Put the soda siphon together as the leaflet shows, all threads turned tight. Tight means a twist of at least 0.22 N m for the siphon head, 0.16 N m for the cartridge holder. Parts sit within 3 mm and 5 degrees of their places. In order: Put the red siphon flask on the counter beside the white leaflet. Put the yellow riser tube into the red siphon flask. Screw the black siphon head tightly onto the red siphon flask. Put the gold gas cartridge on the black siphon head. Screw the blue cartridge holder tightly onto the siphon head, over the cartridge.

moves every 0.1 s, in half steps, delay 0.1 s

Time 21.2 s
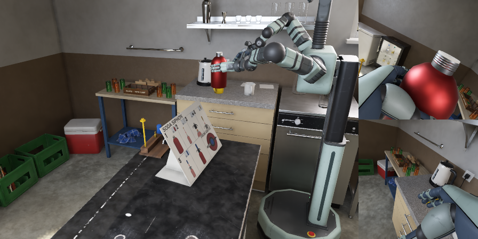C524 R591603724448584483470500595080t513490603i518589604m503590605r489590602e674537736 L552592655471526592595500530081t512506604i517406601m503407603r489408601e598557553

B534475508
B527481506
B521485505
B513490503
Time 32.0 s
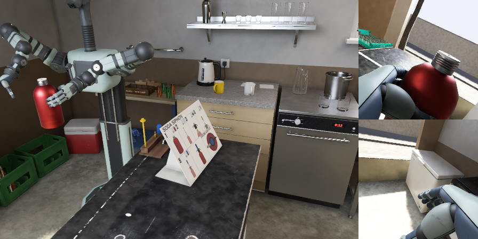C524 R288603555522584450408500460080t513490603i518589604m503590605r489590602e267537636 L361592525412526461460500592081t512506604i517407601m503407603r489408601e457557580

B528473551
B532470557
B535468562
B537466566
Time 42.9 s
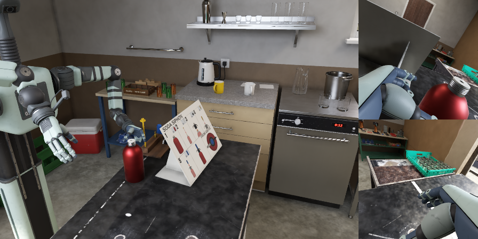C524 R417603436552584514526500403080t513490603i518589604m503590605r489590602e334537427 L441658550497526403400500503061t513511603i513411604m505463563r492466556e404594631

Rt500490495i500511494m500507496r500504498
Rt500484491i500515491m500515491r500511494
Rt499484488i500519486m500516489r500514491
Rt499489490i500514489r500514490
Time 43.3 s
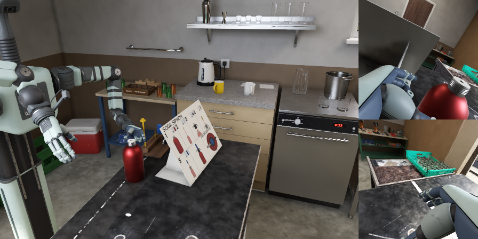C524 R417603436552584514526500403080t513477597i518599600m503600599r489597599e334537427 L441658550497526403400500503061t513510603i513411604m505463563r492466556e404594631

Rt499494494m500508494
Rt501497497m500505496r500507494
hold
Rm500501499
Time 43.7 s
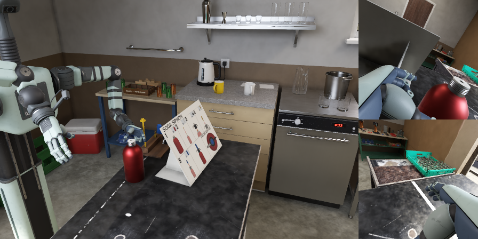C524 R417603436552584514526500403080t512469589i518610590m503610591r489609589e334537427 L441658550497526403400500503061t513510603i513411604m505463563r492466556e404594631

hold
Ri500500499
hold
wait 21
R508512514501496496500t500501501i500499501m500499501r500499501 L498474499t500495502i500506502
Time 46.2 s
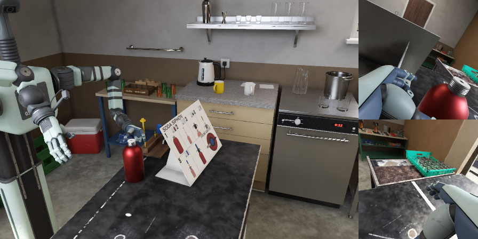C524 R417603436552584514526500403080t513469589i518610589m503611591r489611588e334537427 L441658550497526403400500503061t513510603i513411604m505463563r492466556e404594631

R522528532503490493500t500502501r500498502 L498450499t500490502i500509502
R533546552505484487500t500507505i500496503m500497501 L498436499t500488501i500511501
R542556562507480481500t500501501i500500501m501500500 L496432500t500488500i500511500
R547562566509476478500t500505504i500497502m500498501 L497428503501502498500t500491500i500510500
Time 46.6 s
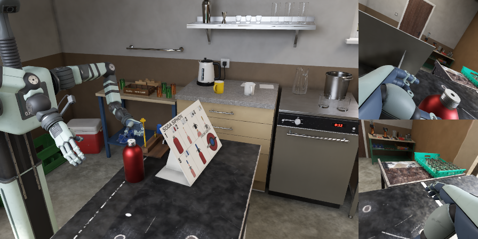C524 R424612446558578523536500407080t513473592i518608591m503609592r489609590e342541427 L442646550497526403400499503042t513498605i513424605m505463563r492466556e389592641

R548564568511472477500t500498499i500500501m500500501 L497426512t500491500i500510500
R544568573513470477500t500501501i500498502 L501432535511504500500t500490500i500511500
R535568574516468476500t500497499i500501500m500500501 L504444560524506499500t500490500i500511500
R524566580518466475500t500498499e519602462 L508464585542508497500t500491500i500505500
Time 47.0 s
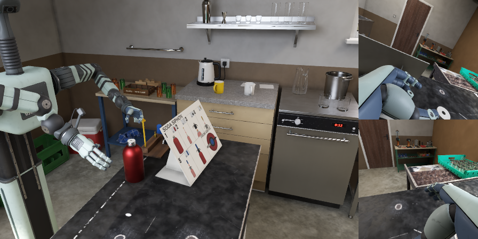C524 R435626462563565543556501417080t513473593i518607593m503609593r489609590e351556423 L443632558495533406400500505024t513487605i513437606m505464563r492466556e368594647

R515564583520466476500e511624461 L510480601555512496500t500498500i500504500
R501564584520468476500e513628473 L513486608564514495500t500498500
R493560583521468478500e520616493 L514490606565512493500t500498499i500504499
R484556584523468481500 L511498597559512493500t500490498i501511498m500500498r500500498
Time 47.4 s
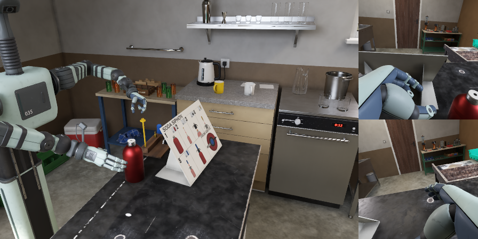C524 R437639481559547566574501433080t513471592i518608592m503608593r489609590e355581418 L446630581491570429401501513018t513482605i513441605m505464563r492466556e362588648

R477554586523470481500 L509508585547510495500t500499500i500502500m500500499r500501500
R477550586520474482500 L506520560529506496500t500501500i500497500m500500501r500500501
R479548580518476486500 L502530533513504499500i499495501m500500501r500500501
R487544572517480489500 L499522513
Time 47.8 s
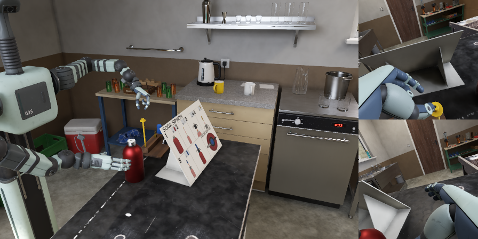C524 R433650500549530582586500449080t513471592i518608592m503608593r489609590e362600425 L448634596490585448402500519015t513480604i513442605m505464562r492466556e363586648

R493542566516482491500
R501534552511488494500 L497498497501500498500
R506528539506492496500 L497498497
R507514520
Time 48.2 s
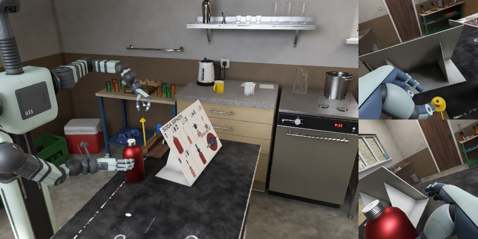C524 R433658512541521589591499458080t513471592i518608592m503608593r489609590e366611434 L448636596490585449402500519016t513481604i513441606m505464562r492466556e363586648

R502504507502500501500
hold
hold
hold
hold
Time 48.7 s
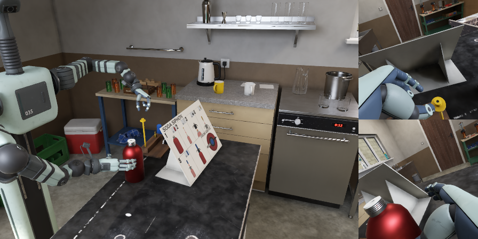C524 R434658513541520589591500458080t513471592i518608592m503608593r489609590e366611435 L448636596490585449402500519016t513481604i513441606m505464562r492466556e363586648

R497498497
R495498496
hold
hold
hold
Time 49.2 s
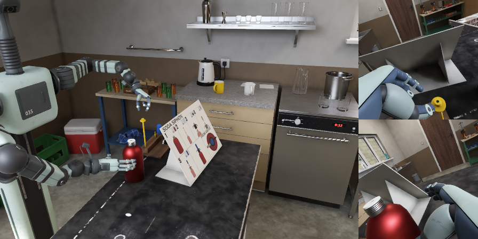C524 R433658513541520589591500458080t513471592i518608592m503608593r489609590e366611435 L448636596490585449402500519016t513481604i513441606m505464562r492466556e363586648

R500494517503500499500 L496512488
R504492534505498498500 L495528479
R510496545506498496500 L494534476
R514500546506500496500 L495534481
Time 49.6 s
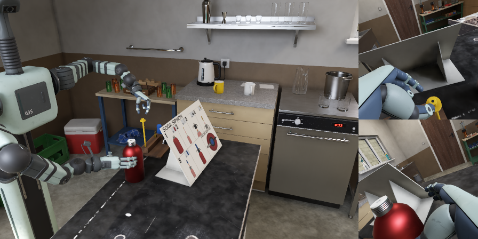C524 R435658519541517590591500459080t513471592i518608592m503608593r489609590e368613439 L447641593490585449402500519016t513481604i513441606m505464562r492466556e365586648

R516502547505500498500 L495528485
R514502540504500500500 L495518490
R511500532
R508500523 L495500496
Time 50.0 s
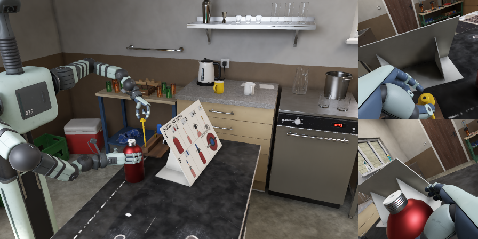C524 R439658528541514590591500459080t513471592i518608592m503608593r489609590e371617446 L447645591490585449402500519016t513481604i513441606m505464562r492466556e366587648

R502500512501502498500
hold
L498498499
hold
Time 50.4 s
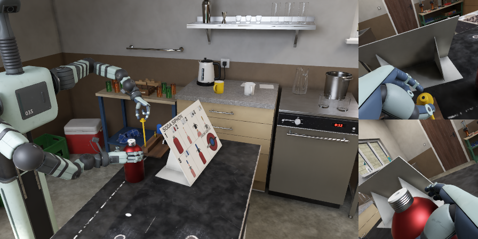C524 R439658529542514590591500458080t513471592i518608592m503608593r489609590e371618448 L447645590490585449402500519016t513481604i513441606m505464562r492466556e366587648

R498498499t500501501i500496503m500498502r500498501 Lt500499501i500503500
R500500500t500505504i500493505m500494504r500495504 L497498501t500496501i500506500
R502500501i500493505m500494504 L496500505t500495500i500506500
Ri500493505m500494504r500496504 Lt500494500i501506500
Rt500502501i500494504m500495504r500495504 Lt500495500i501506500
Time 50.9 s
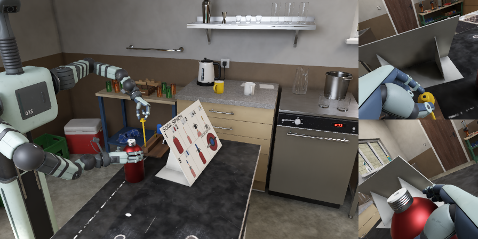C524 R440658530542514590591500458080t513475595i518600598m503602598r489604594e371618449 L447646591490585449402500519008t513476605i513447606m505464562r492466556e365587648

Rt500502501i500493504m500495503r500494504 Lt500495500i501506500
Rt500502501i500493504m500495503r500493504 Lt499495500i500506500
Rt500503502i500494503m500495503r500494504 Lt500496499i500505499
R498498499t500504503i500494503m500495503r500495503 Lt501490496i502511495m500500498r500500498
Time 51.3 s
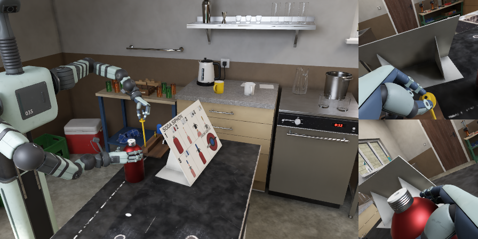C524 R440658530542514590591500458080t513479597i518592603m504596602r490596599e371618449 L447645591490585449402500519004t513474605i513451607m505464562r492466556e365587648

Rt500504503i500495502m500495503r500494503 Lt502483493i503516492m500500497
Rt500504503i500496502m500495503r500494502 L498498499t502482493i503516492r500500497
Rt500504502i500496501m500495502r500494502 Lt502482494i503516493m500500497
Rt500506503i500501500m500499500r500501500 Lr500500498
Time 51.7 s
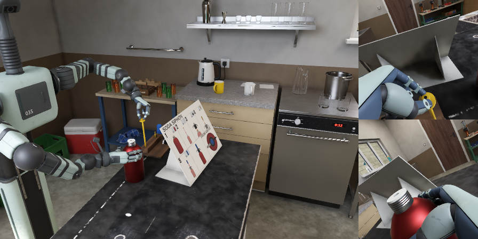C524 R440658529542514590591500458080t513483601i518587605m504591605r490590602e371618449 L447646591490585449402500519002t513472604i515452605m505463559r492466553e365587648

Rt500508503i500503499m500501499r500502500 Lm500500497r500500498
Rt500507503 Lt502484494i499517492r500500498
Rt500506502
Li498514494m500500498r500500498
